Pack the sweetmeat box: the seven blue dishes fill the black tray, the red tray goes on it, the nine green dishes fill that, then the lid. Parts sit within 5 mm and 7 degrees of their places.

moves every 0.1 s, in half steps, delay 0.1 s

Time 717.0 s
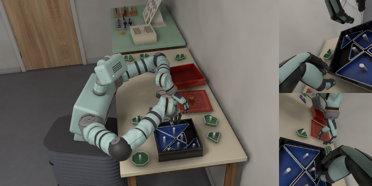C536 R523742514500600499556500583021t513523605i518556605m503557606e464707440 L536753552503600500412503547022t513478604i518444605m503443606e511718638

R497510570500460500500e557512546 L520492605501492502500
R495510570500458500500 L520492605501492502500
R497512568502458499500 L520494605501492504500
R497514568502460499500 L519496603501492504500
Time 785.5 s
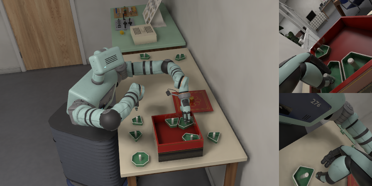C536 R474758568500600500495500600022t513522604i518556605m503557605e450702479 L540758536500600496480504598009t512474605i517453605m503450606e524729632

R495564497t500503500i500497500m500497500e516540497 Lt501502500m501496500
R496546499500500500500t500505500i500495500m500495500e513530500
R498530501m500495500e508518500
R498514501t500504500i500495500m500495500e504510501 Lt500499500
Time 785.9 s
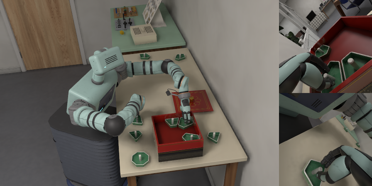C536 R474773567500600500496500600018t513524604i518554605m503555605e454710479 L540758536500600496480504598019t513478605i517446605m503445606e524729632

Rt500504500i500495500m500495500e502508499
Rt500504500i500495500m500495500
Rt500501500i500494500m500495500
Rt500499500i499500500m500495500
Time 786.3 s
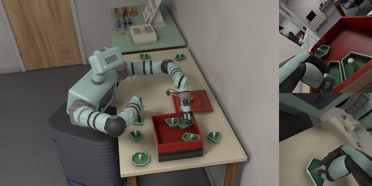C536 R474775567500600500496500600008t513528605i518549606m503548605e454710479 L540758536500600495480504598019t513477605i517445605m504445606e524729632

Rm500495500
Rt501507498i499495498m500500499
Rt501508498i500494498
hold
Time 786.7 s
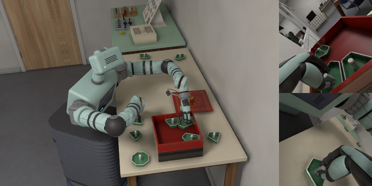C536 R474775567500600500496500600007t513527605i517548606m503544606e454710479 L540758536500600495480504598019t513477605i517445605m504445606e524729632

hold
Rm500499500
hold
hold
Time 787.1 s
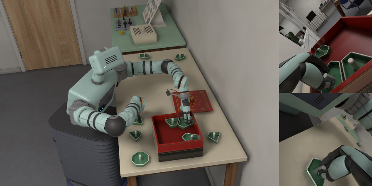C536 R474775567500600500496500600006t513528605i518547606m503546605e454710479 L540758536500600495480504598019t513477605i517445605m504445606e524729632

L496496499
hold
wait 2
R498480501 L498478501
R499458498498502501500 L499460502t500501500i500498500m500499499
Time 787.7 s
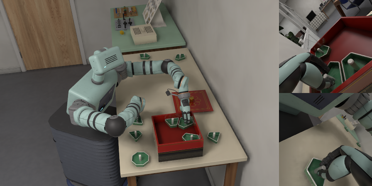C536 R474775567500600500496500600006t513528605i518547606m503546605e454710479 L540757536500600496480504598019t513477605i517445605m504445606e524728632

R507432488498508501500 L498452509500498500500
R516412477500518500500 L498450521500494500500m500499500
R527402463500528500500i499494498 L501464548500486500500t500501500
R535400455500534500500t501507498e445456483 L507480575500478500500
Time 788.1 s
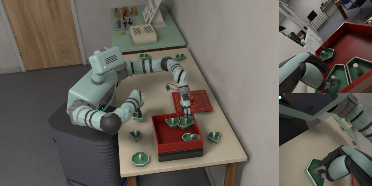C536 R476762564500600500503500600006t512528604i518547606m503546605e448703476 L540748538500600495478505597021t513477605i517444605m504444605e524723633

R537406454500534500500t501508498i499493498m500498499e447462484 L510488597500470500500
R537418454500534500500e457472489 L510492614501464502500
R539444449498536501500e464480490 L512500619502464501500
R544468443498542501500e472490491 L514506619502464501500
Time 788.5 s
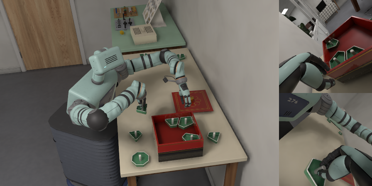C536 R484742554500600500528500596005t512528604i518547606m503545605e436695473 L542745558501600495457505590022t512478605i517444605m504443605e521719653

R553484431499550498500e472494489 L515506616502462501500
R558492421499556498500e472492491 L519506615502462501500
R560496418498558499500e480492495 L523508616502464501500
R561498418498558499500e490494501 L528508617502464501500
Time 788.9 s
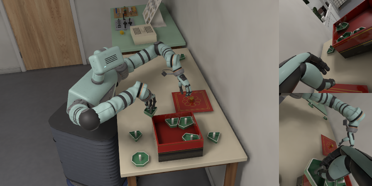C536 R496737539499600501561500579005t512528605i518547606m503545605e429692470 L545747584502600496434505575022t512478605i517444605m504443605e512716675

R561500418498558499500e497494503 L532508616502464501500
R561502418498560499500e504492507 L532508616502464501500
R561502418498560499500e514492511 L529508614501464502500
R560506418498558499500e521492515 L525508614502464501500
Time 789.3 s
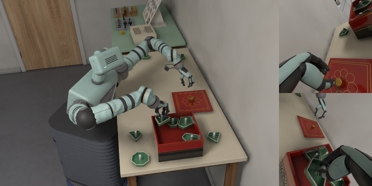C536 R510738521499600500589501545005t512528605i518547606m503545605e427690471 L552750610503600497416504554022t512478605i517444605m504443605e498713690

R555508426498552499500e526492517 L519508615502466501500
R548508436498546499500 L513510617502466501500
R536508452497536497500 L507508617502466499500
R523510466497526497500 L500508615502466499500
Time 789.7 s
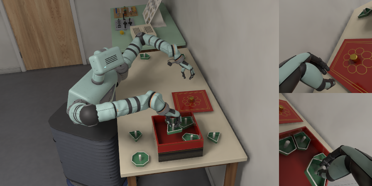C536 R521739506499600501599501510005t512528605i518547606m503545605e432689474 L556752632502600498406503533022t512478605i517444605m504443605e483709699

R511506482498514499500 L494508616501464502500
L490510615501462502500e448486515
R498498499 L488510616502462501500e455490511
L490510615502464501500e462490505
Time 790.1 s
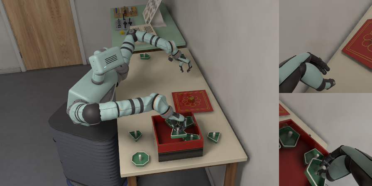C536 R527741500500600500600500494005t512528605i518547606m503545605e434688475 L556755661502600498400502503022t512478605i517444605m504443605e469704703

L494510614502464501500e473492501
Rt502508498m501500500 L500510615502462499500e484494501
L502510616502462499500e496496501
L505512617501462502500e508500500
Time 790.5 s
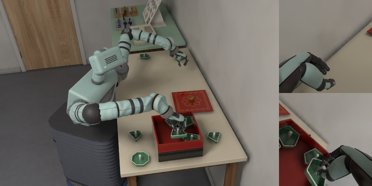C536 R527741500500600500600500494005t512528605i518547606m503545605e434689475 L555758687501600499403501474022t512478605i517444605m504443605e461702704

L509512616501462502500e518504497
L510512614502464499500e526508497
L512512613502464499500e532512497
L512512613502464499500e541516498
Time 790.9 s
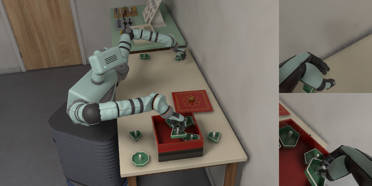C536 R526741500500600499600500494006t513529605i518547606m504546605e434689475 L556761711500600499413500451022t512478605i517444605m504443605e463702704

L511514616502464501500
L510514612502464501500
L511516601502468499500
R498498499 L511512586502472499500
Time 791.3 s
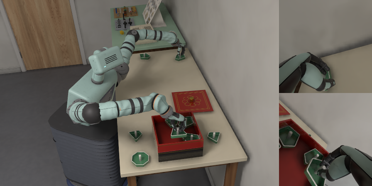C536 R526741500500600499600500494006t513529605i518547606m504546605e434688475 L559765739500600498432499427022t512478605i517444605m504443605e472706703

L506510565504478499500
L504508543504486499500
L502502522502492499500
hold
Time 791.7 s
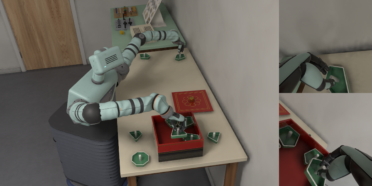C536 R527741500500600499600500494006t513529605i518547606m504546605e434688475 L560769755500600499445499416022t512478605i517444605m504443605e482712701

hold
hold
hold
hold
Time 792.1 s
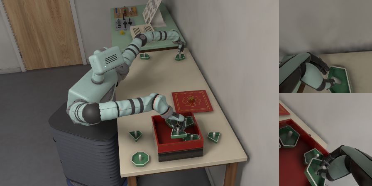C536 R526741500500600499600500494006t513529605i518547606m504546605e434688475 L561769756500600499446499416022t512478605i517444605m504443605e483713701

R495498497 L498496494
L498496494
hold
hold
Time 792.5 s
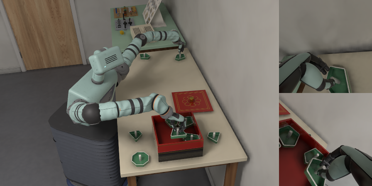C536 R526741500500600499600500494006t513529605i518547606m504546605e433689475 L561769755500600499446500416022t512478605i517444605m504443605e483713701

R498498499501502496500
R498502499500502494500
R497508497500504494500
R497516497500504494500
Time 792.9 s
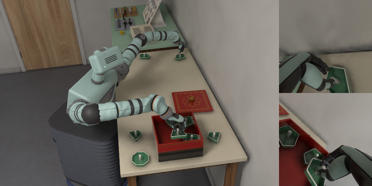C536 R526742500503600499600497493006t513529605i518547606m504546605e433689474 L561769755500600499446499416022t512478605i517444605m504443605e483713701

R498532499
R498544499499500498500
R501544498
R503540497t503508498i499492497
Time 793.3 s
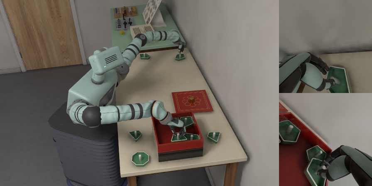C536 R527751499505600499600495492006t513529605i518547606m504546605e433691473 L561769755500600499446499416022t512478605i517444605m504443605e483713701

R503530495
R503520495
R501508498
hold
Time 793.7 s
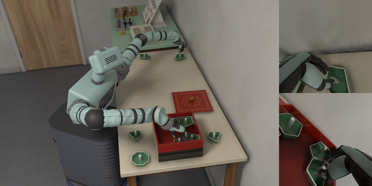C536 R528757498505600499600495492006t513528605i517547606m504546605e436694473 L561769755500600499446500416022t512478605i517444605m504443605e483713701

hold
Rt501504499i500496499 L496504499
Rt500499500i500499500 L494512500502500499500
R498496499i500501500m500501500 L496518499
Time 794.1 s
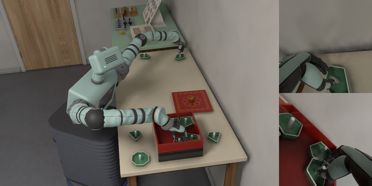C536 R528757498505600499600495492006t513528605i517547606m504546605e436694473 L560770755500600500446500416022t512478605i517444605m504443605e483713701

Rt500499500i500502500m500502500 L498524501t500497500i500502500m500503500
Rt500498500i500502500m500503500 L498520499t500494500i500504500m500505500
Rt500497500i500503500m500504500 L496510499m500505500
Rt500494499i500507499m500508500 Lt500495500i500504500m500506500
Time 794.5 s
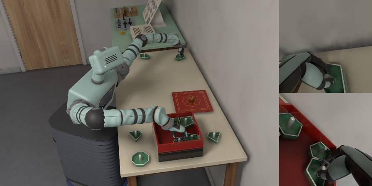C536 R528757498505600499600495492011t513525605i517550606m504548605e436694473 L561775755500600500446500416015t513475605i517446605m504447606e484714701

Rt500497499i500506499 Lt500495500i500504500m500506500
Rt500500499 L498496499t500501500i500504500m500506500
Rt500501500i500501500 Li500505500m500501499
Lt500501499i500505500
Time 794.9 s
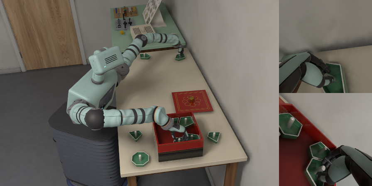C536 R528757498505600499600495492020t513522604i517556605m504555605e436694473 L560776755500600500446500416008t513473605i517451605m503452606e484714701

Li500505500
Rt500501500 Li500505500
Lt500497500i500501500m500501500
Lt500495499i500502498
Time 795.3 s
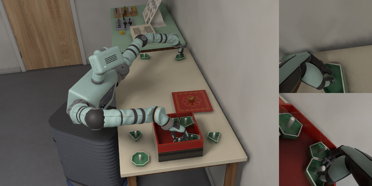C536 R528757498505600499600495492020t513523604i517555605m504555605e436694473 L560776755500600500446500416007t513473604i517455606m503451605e484714701

Li500501498
Lm500502499
Lt500496499i500501500m500503499
L496494499
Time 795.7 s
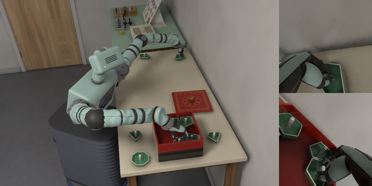C536 R528757498505600499600495492019t513524604i517555605m504555605e436694473 L560776755500600500446500416005t513471604i518456604m503452605e484714701

L496494501
hold
hold
R498498499
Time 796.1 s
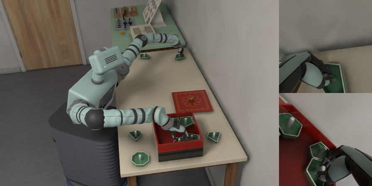C536 R528757498505600499600495492019t513524604i517555605m504555605e436694473 L560776756500600500446500416005t513471604i518456605m503452605e484714701

hold
R498488499e504496505 L497486497
R498472499e500488508 L496468495
R492458502t500498500i500501500m500501500 L494456485500506500500
R485446504500498500500 L489452470500514500500
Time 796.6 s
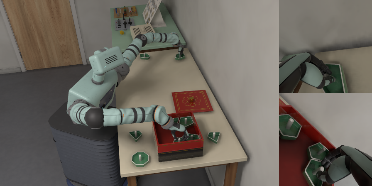C536 R528756498505600499600495492019t513524604i517555605m504555605e436693473 L560774755500600500446500416005t513471604i518456605m503452605e483713701

R465446510501494502500 L484456446500524500500t500495499m500504498
R440454517501490504500 L478464417498538501500i500502499
R426464524501488504500 L474468395498548501500t500494498e431472514
R424472526502488506500 L471470387498552501500m501504498
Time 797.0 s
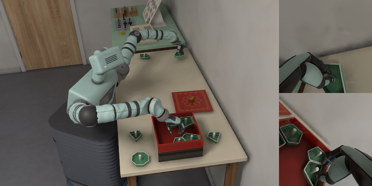C536 R521744501504600499600496496022t513522604i517556605m504556605e428689472 L558765744500600501432500427004t513471604i518456605m503452605e472706703

R434480523502488506500 L471472386498552501500
R449488517499490504500 L472472383498552501500
R467492509501494504500 L472472383496554501500
R485496504 L472474383496554501500e466508506
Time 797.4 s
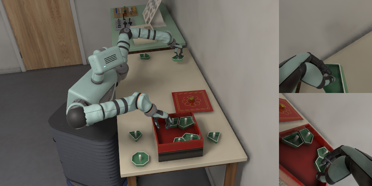C536 R507740506502600500600498505022t513522604i517556605m504556605e418688469 L552759719500600501409501459004t513471604i518457604m504452605e457701705

L474474383498556501500e477514507
L474474383498556501500e490514507
L480474383496556501500e504514507
L487476383496558501500e523516506
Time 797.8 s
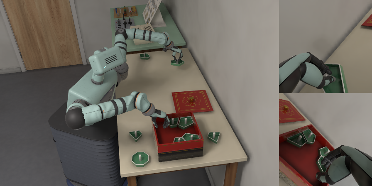C536 R506739506500600501600500505022t513522604i517556605m504556605e417688469 L547754693501600501400501499004t513471604i518457604m504452605e451703706

L493476383498560501500e540516503
L499476384499560502500e556516498
Re503496503 L501476381499558502500
L500478379498558501500
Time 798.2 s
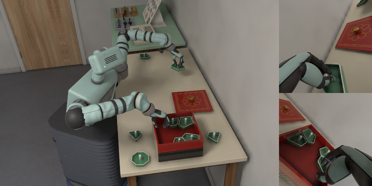C536 R506740506500600500600500505022t513522604i517556605m504556605e417688469 L546749668500600501409500542004t513471604i518457604m504452605e457706706

L494476381498556499500m500505498
L488478379498552501500
L483478378498550501500
L477480380498550501500
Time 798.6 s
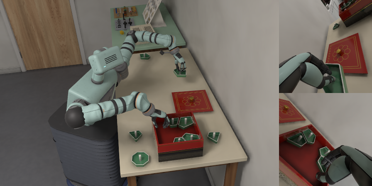C536 R506739506500600500600500505022t513522604i517556605m504556605e417688469 L545745642500600501434499575003t513471604i518457604m503452605e473708704

L468480384498548501500
L461478386498546501500
L453478389498546501500
L448480392498546501500
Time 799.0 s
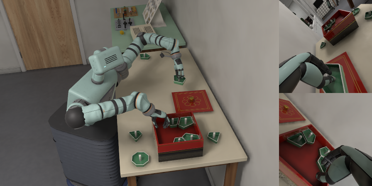C536 R506740506500600500600500505022t513522604i517556605m504556605e417688469 L540741616500600501465499594003t513471604i518457604m503452605e489709696

L444482393498548501500e568498434
L440482395498550501500e566494425
L444482400498548501500
L453486411498542501500
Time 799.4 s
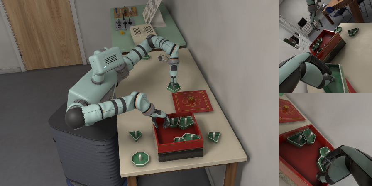C536 R506740506500600500600500505022t513522604i517556605m504556605e417688469 L530738596500600501496499600003t513471604i518457604m503452605e504709682

L466490427498536501500
L476494445498526501500
L484496467498516499500
L492496488
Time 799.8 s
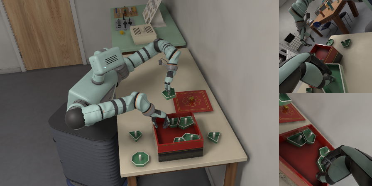C536 R506740506500600501600500505022t513522604i517556605m504556605e417688469 L521736577500600500527500596003t513471604i518457604m503452605e514709666

L498496499500502500500
hold
L499498502
hold
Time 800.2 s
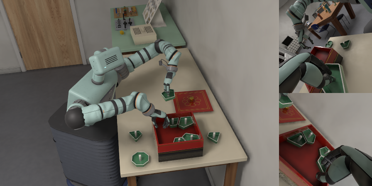C536 R506739506500600501600500505022t513522604i517556605m504556605e417688469 L520736574500600500532500595003t513471604i518457604m503452605e515709664

hold
L499498502
hold
L497498503
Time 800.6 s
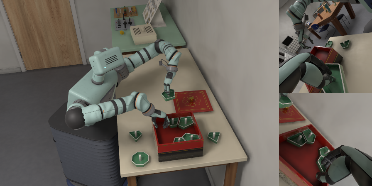C536 R506740506500600501600500505022t513522604i517556605m504556605e417688469 L520737574500600500532500595003t513471604i518457604m503452605e515709665

hold
L498496501
B501499499
B505493491
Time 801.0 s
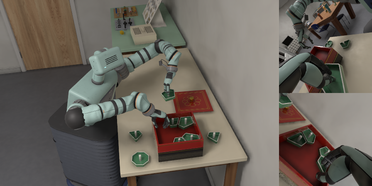C536 R506740506500600501600500505022t513522604i517556605m504556605e417688469 L520737574500600500532500595003t513471604i518457604m503452605e515709665

B511481478
R497502490500500500500 B518468465
B524459454
R496502487 B527454448
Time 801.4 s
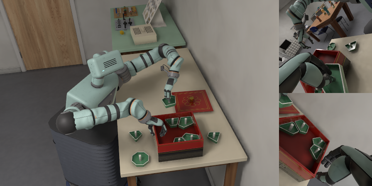C536 R499739486500600500600500497022t513522604i517556605m504556605e410688458 L520737553500600500539501592003t513471604i518457604m503452605e520709647

B527453447
B524457452
B520465461
B513477474
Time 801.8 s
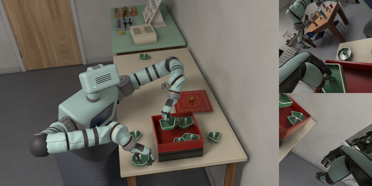C536 R483740447500600500598500482022t513522604i517556605m504556605e390688435 L513737511500600501553499585003t513471604i518457604m503452605e528709605

B506490488
hold
hold
hold
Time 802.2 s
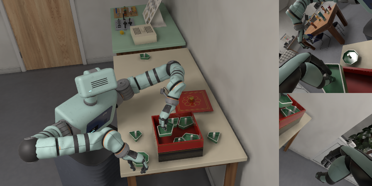C536 R479739441500600500598500479022t513522604i517556605m504556605e383688429 L511737503500600500556500583003t513471604i518457604m503452605e529709592

hold
hold
hold
hold
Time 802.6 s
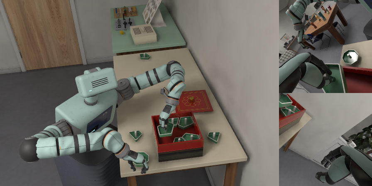C536 R479740440500600500598500479022t513522604i517556605m504556605e383688428 L511737502500600500556500583003t513471604i518457604m503452605e530709592

hold
hold
L498506501498500501500
L496514501496502499500
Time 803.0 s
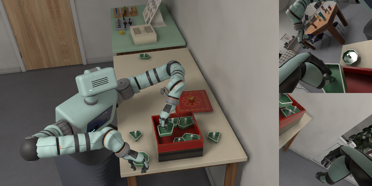C536 R479740441500600500598500479022t513522604i517556605m504556605e383688428 L511737503500600500555500583003t513471604i518457604m503452605e530709592

L495526506496504499500
L496536507494504500500
L498542507
L499544502
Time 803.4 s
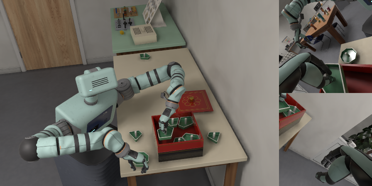C536 R479740441500600500598500479022t513522604i517556605m504556605e383688428 L510744504500600496557503582003t513471604i518457604m503452605e530713594

L498538499
L499532496
L497528490
L496522485
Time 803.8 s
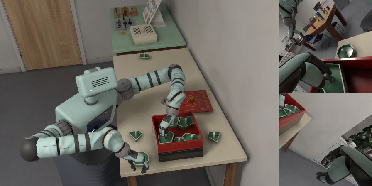C536 R479740441500600500598500479022t513522604i517556605m504556605e383688429 L511753503500600496557503582003t513471604i518457604m503452605e531717595

L497518488
L496512495
L498504499
hold
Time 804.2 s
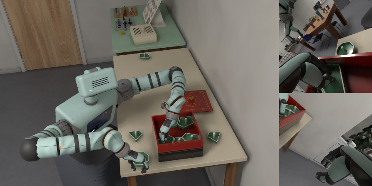C536 R479740441500600500598500479022t513522604i517556605m504556605e384688428 L510758501500600496557503582003t513471604i518457604m503452605e532719592

hold
Lt500497499i500501500m500503499
Lt501500500i500500501m500501500
L498496501t500501500i500499500m500499500
Lt500502500i500498500m500498500
Lt499502500i500497500m500497500
Lt500503500i500496500m500497500
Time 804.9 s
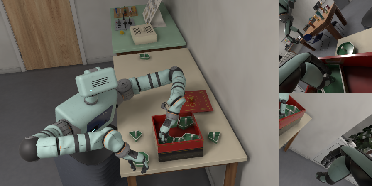C536 R479740441500600500598500479022t513522604i517556605m504556605e384688428 L510757500500600496557503582007t513473604i518455605m503451606e532719592

Lt500504500i500492500m500495500
Lt500503500i500492500
hold
hold
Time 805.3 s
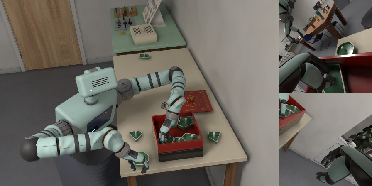C536 R479740441500600500598500479022t513522604i517556605m504556605e384688428 L510757500500600496557503582017t513476604i518447605m503446606e532719592

hold
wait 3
L498494501i500499501
L498492501
L496482501
